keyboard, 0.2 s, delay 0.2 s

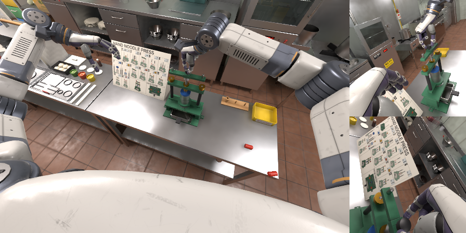R 56 397 501, 0 100 -2, -42 2 91, 11, tips 15 28 124, 15 62 126, 7 45 63, -10 43 56, -22 41 51. L -290 363 500, 39 90 -21, -84 26 -47, 90, tips 15 6 124, 20 -99 125, 4 -99 125, -12 -99 121, -28 -99 105. Base. Head 9 58. Camera 1506, 0 85 53, 100 0 0

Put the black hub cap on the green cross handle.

R> f1 x11
